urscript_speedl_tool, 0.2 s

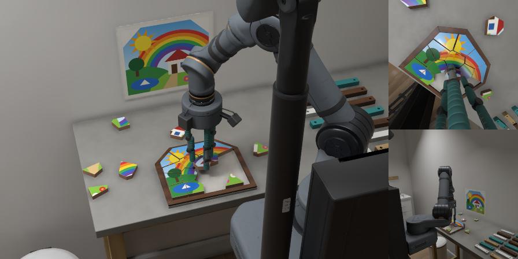R -2 1115 1208, 0 100 0, -30 0 96, 41. Base. Camera 1947, -1 64 77, 100 2 0

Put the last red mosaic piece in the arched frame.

speedl(in_tool([0.005, -0.002, 0.014, 0.00, 0.00, -0.03]), a=5)
rq_move(192)
set_base([0.000, 0.000, 0.00])
